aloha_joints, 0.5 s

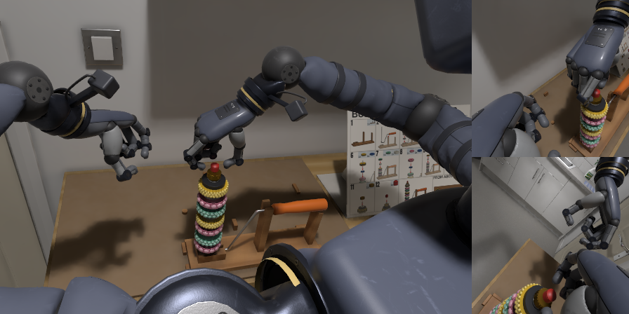R joints 83 19 -73 100 93 -67 -11, 445 91 265, 0 4 -100, 0 100 4, 20, tips 17 23 106, 17 72 108, 6 44 74, -10 40 64, -21 39 59. L joints 117 78 -110 118 117 -52 12, 443 222 291, -23 -40 -89, -86 50 0, 20, tips 17 -23 106, 17 -71 107, 7 -43 74, -10 -40 66, -22 -39 60. Torso joints 706. Base. Camera -45 266 670, 74 -33 -58, -33 -94 11
[2.043, 1.357, -1.927, 2.059, 2.048, -0.905, 0.211, 0.20, 0.017, -0.023, 0.106, 0.017, -0.071, 0.107, 0.007, -0.043, 0.074, -0.010, -0.040, 0.066, -0.022, -0.039, 0.060, 1.457, 0.327, -1.281, 1.748, 1.622, -1.162, -0.185, 0.21, 0.017, 0.023, 0.106, 0.017, 0.072, 0.108, 0.006, 0.044, 0.074, -0.010, 0.040, 0.064, -0.021, 0.039, 0.059, 0.706, 0.000, 0.000, 0.000]

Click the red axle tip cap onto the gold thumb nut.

[2.044, 1.354, -1.927, 2.060, 2.046, -0.904, 0.216, 0.20, 0.017, -0.023, 0.106, 0.017, -0.071, 0.107, 0.007, -0.043, 0.073, -0.010, -0.040, 0.066, -0.021, -0.039, 0.060, 1.485, 0.468, -1.147, 1.815, 1.758, -1.237, -0.230, 0.21, 0.016, 0.022, 0.107, 0.016, 0.072, 0.107, 0.006, 0.044, 0.074, -0.010, 0.041, 0.066, -0.021, 0.039, 0.059, 0.706, 0.000, 0.000, 0.000]
